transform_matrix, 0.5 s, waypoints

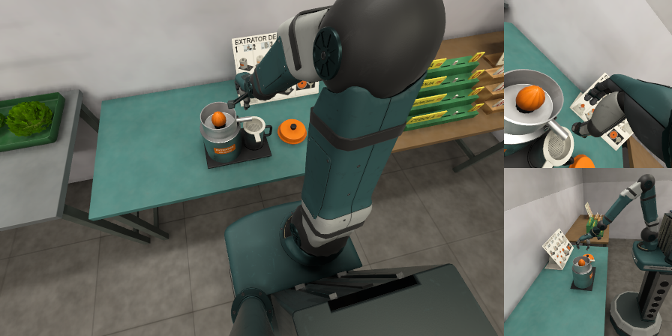R 551 50 287, 18 1 -98, 98 7 18, 53, tips 15 14 124, 21 81 125, 4 82 125. Base. Head -14 63. Camera 1 157 848, 44 -11 -89, -25 -97 0
matrix: -0.068 0.982 0.175 0.551 0.998 0.067 0.014 0.050 0.002 0.176 -0.984 0.287; gripper: 0.053; thumb: 0.015 0.014 0.124; index: 0.021 0.081 0.125; middle: 0.004 0.082 0.125
base: 0.000 0.000 0.000
head: -0.248 1.098

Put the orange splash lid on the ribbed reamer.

matrix: 0.216 0.906 0.365 0.555 0.976 -0.200 -0.081 -0.096 0.000 0.374 -0.928 0.270; gripper: 0.057; thumb: 0.015 0.011 0.124; index: 0.021 0.083 0.125
base: 0.000 0.000 0.001
head: -0.241 1.096
